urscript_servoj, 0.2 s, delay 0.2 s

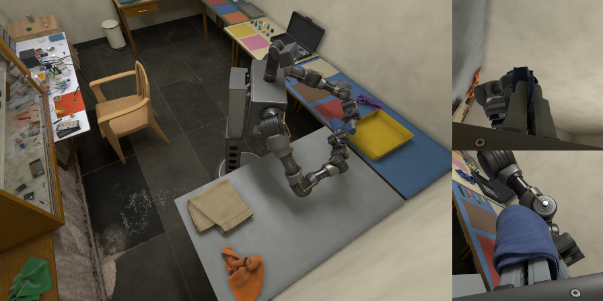R joints 30 28 -24 106 -51 19 172, 507 -52 1032, 11 99 7, 56 -12 82, 4. L joints 63 17 -66 60 -40 47 -36, 615 -43 1003, -12 -99 -1, 21 -3 98, 4. Torso joints 732. Base. Camera -115 -977 2038, -3 56 -83, 100 7 1
servoj([0.5261, 0.4967, -0.4236, 1.8436, -0.8965, 0.3339, 3.0084]) # right
rq_move(246) # right
servoj([1.1066, 0.2889, -1.1465, 1.0480, -0.6956, 0.8285, -0.6229]) # left
rq_move(245) # left
set_torso([0.732])
set_base([0.000, 0.000, 0.0000])

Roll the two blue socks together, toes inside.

servoj([0.5242, 0.4975, -0.4231, 1.8455, -0.8977, 0.3338, 3.0130]) # right
servoj([1.1417, 0.3242, -1.1693, 1.1366, -0.6106, 0.8082, -0.7995]) # left
rq_move(246) # left
set_base([0.000, 0.000, 0.0003])
